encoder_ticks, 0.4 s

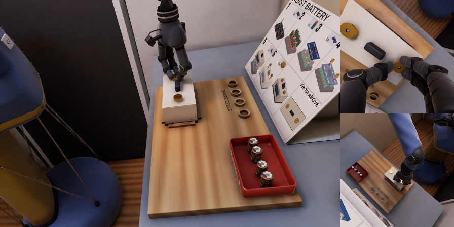R joints -27 128 22 124 -62 21 52, 592 -439 119, 0 0 -100, -8 100 0, 11, tips 0 -17 175, 15 13 177, -15 19 177. Torso joints 539. Base. Camera 286 -1038 515, 30 71 -64, 86 -50 -15
1739,3509,2301,3464,1345,2289,2638,11,0,-17,175,15,13,177,-15,19,177,539,0,0,2048

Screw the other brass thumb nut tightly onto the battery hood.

1731,3511,2306,3463,1342,2285,2726,13,0,-19,176,15,15,177,-15,21,178,538,0,0,2048
